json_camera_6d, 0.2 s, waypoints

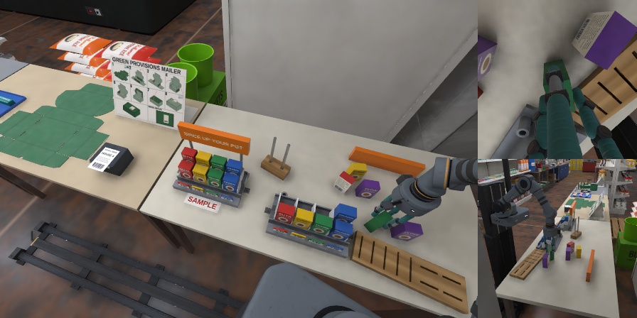R 518 211 765, 0 59 81, 85 43 -32, 42. Base. Camera 817, 0 -59 -81
{"arm": {"position": [0.518, 0.211, 0.765], "rotation": [0.532, -0.684, 0.499, 0.847, 0.429, -0.315], "gripper": 0.042}, "base": [0.000, 0.000, 0.000]}

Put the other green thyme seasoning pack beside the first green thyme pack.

{"arm": {"position": [0.515, 0.200, 0.751], "rotation": [0.510, -0.695, 0.508, 0.860, 0.411, -0.302], "gripper": 0.038}, "base": [0.000, 0.000, 0.000]}
